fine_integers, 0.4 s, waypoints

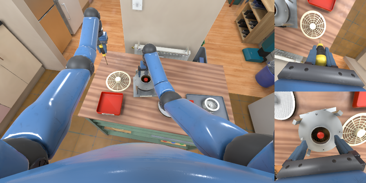R 634 -79 156, 0 0 -100, -1 100 0, 92. L 738 214 290, 0 0 -100, 1 100 0, 27. Base. Head -1 61. Camera 97 -1 873, 49 -1 -87, -2 -100 0
63392,-7855,15553,97,-31372,-26,9160,73817,21408,28982,221,31409,-18,2681,0,0,0,-189,10607

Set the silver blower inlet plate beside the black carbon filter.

62919,-7679,11230,96,-31375,-28,9160,73773,21416,29013,219,31409,-18,34,6,-13,-1,-182,10601
